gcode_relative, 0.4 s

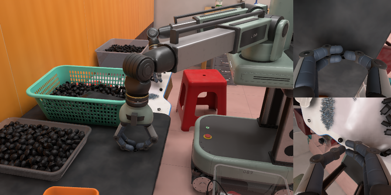R 487 122 49, -25 58 -78, 31 -71 -63, 0, tips 0 -1 141, 12 15 146, -12 15 146. L 455 755 88, 5 3 -100, -100 -7 -6, 3, tips 0 12 129, 12 -7 130, -12 -8 131. Camera 303 1322 540, 18 -88 -44, -98 -20 0

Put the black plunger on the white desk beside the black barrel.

T2 G91 G1 X-3.4 Y-4.6 Z2.0 A-0.2 B0.7 C0.0 S0.0
T2 M100 (thumb) 0.0 -1.4 -0.1
T2 M100 (index) 0.0 1.2 0.2
T2 M100 (middle) 0.0 1.8 -0.4
